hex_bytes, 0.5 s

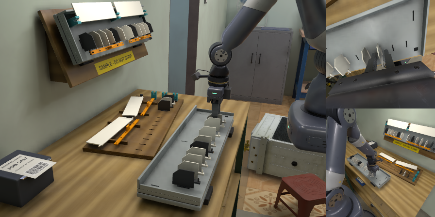R 187 397 995, 1 100 0, 33 0 94, 23. Base. Camera 467, 1 34 94, 100 -2 0

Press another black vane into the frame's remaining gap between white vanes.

AA49A656A7FE8047D4C97800800800
